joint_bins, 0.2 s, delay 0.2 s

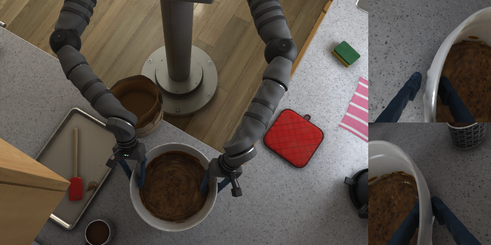R joints 84 17 -86 65 75 -62 -99, 809 -51 986, 65 19 -73, -3 -96 -28, 5. L joints 91 26 -95 50 115 -67 -132, 807 202 984, 43 -25 -87, 4 -95 30, 29. Camera 883 115 2120, -26 -2 -97, -10 100 0

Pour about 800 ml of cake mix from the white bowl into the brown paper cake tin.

128 128 128 128 128 128 128 0 128 127 128 127 128 128 128 0
